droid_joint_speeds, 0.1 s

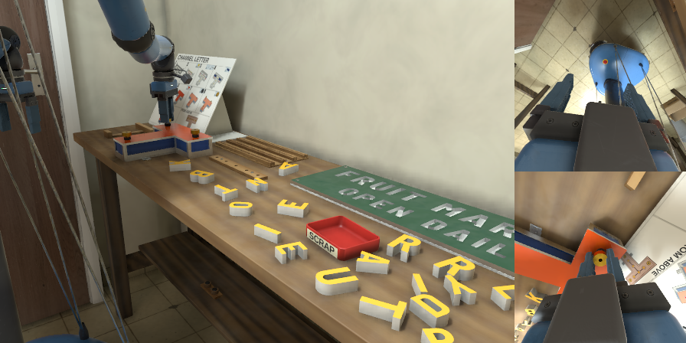R joints -24 40 47 0 -88 -75, 607 22 75, 0 0 -100, 99 17 0, 24. L joints 6 -33 139 0 -106 -1, 230 231 106, 0 0 -100, 10 -99 0, 92. Torso joints 743. Base. Camera -564 -828 360, 87 39 -32, 41 -91 -1

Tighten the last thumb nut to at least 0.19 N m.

[0.01, -0.01, 0.01, 0.00, 0.00, 2.21, 0.79, -0.01, 0.00, 0.00, 0.00, 0.00, 0.01, 0.02, 0.000, 0.000, 0.000, 0.00]
